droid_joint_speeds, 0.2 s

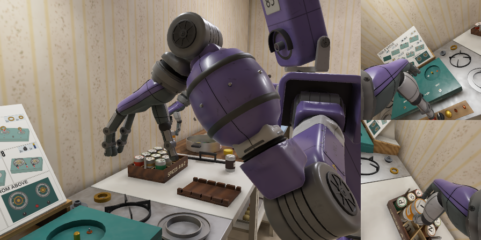R joints 121 53 -91 96 81 -57 21, 592 -187 1032, 0 0 -100, 90 43 0, 25, tips 15 19 124, 16 73 126, 6 45 63, -10 42 56. L joints 29 71 46 117 80 -106 13, 369 442 1147, 0 0 -100, -100 0 0, 96, tips 15 12 123, 21 -106 124, 4 -106 125, -13 -107 122. Torso joints 432. Base. Camera 124 882 1292, 36 -92 -17, -93 -36 -1

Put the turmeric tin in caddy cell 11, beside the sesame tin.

[-0.23, 0.18, 0.06, -0.49, 0.60, 0.24, -1.27, 0.90, 0.000, 0.000, 0.000, 0.000, 0.000, 0.000, 0.000, 0.000, 0.000, 0.000, 0.000, 0.000, 0.01, 0.01, 0.01, -0.01, 0.01, -0.01, 0.00, 0.00, 0.000, 0.000, 0.000, 0.000, 0.000, 0.000, 0.000, 0.000, 0.000, 0.000, 0.000, 0.000, -0.005, 0.000, 0.000, 0.00]
